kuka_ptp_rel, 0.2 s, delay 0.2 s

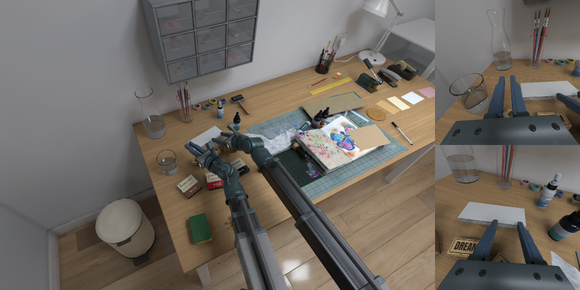R joints -45 187 191 23 -35 152, 700 558 33, 42 74 -52, 87 -49 1, 44. L joints 34 43 35 -63 -31 -114, 561 638 102, 47 85 -23, 88 -48 -1, 12. Torso joints 419. Camera 38 325 845, 59 21 -78, 33 -94 -1

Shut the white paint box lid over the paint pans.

R: PTP_REL {A1 0.98, A2 -13.9, A3 -14.0, A4 11.52, A5 4.67, A6 -10.83}
L: PTP_REL {A1 -0.06, A2 -0.1, A3 -0.1, A4 -0.37, A5 0.07, A6 0.23}
L: GRIP(49.8)
